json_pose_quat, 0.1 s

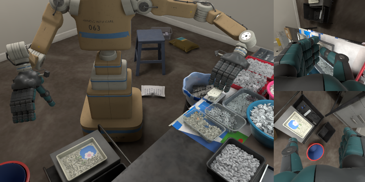R 643 -251 778, 43 22 -88, 89 -26 37, 156, tips 0 -96 181, 43 93 184, 14 93 184, -14 93 184, -43 93 184. L 496 624 792, 51 -52 -68, -49 48 -73, 0, tips 0 15 179, 43 -11 183, 14 -11 183, -14 -11 183, -43 -11 183. Camera 1357 188 1457, -78 1 -63, 1 100 0
{"right": {"position": [0.643, -0.251, 0.778], "rotation": [0.051, 0.756, 0.606, 0.244], "gripper": 0.156, "thumb": [0.000, -0.096, 0.181], "index": [0.043, 0.093, 0.184], "middle": [0.014, 0.093, 0.184], "ring": [-0.014, 0.093, 0.184], "little": [-0.043, 0.093, 0.184]}, "left": {"position": [0.496, 0.624, 0.792], "rotation": [0.149, -0.354, 0.847, -0.368], "gripper": 0.000, "thumb": [0.000, 0.015, 0.179], "index": [0.043, -0.011, 0.183], "middle": [0.014, -0.011, 0.183], "ring": [-0.014, -0.011, 0.183], "little": [-0.043, -0.011, 0.183]}}

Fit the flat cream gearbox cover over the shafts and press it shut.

{"left": {"rotation": [0.150, -0.355, 0.847, -0.368], "thumb": [0.000, 0.009, 0.176], "index": [0.043, -0.008, 0.182], "middle": [0.014, -0.008, 0.182], "ring": [-0.014, -0.008, 0.182], "little": [-0.043, -0.008, 0.182]}}
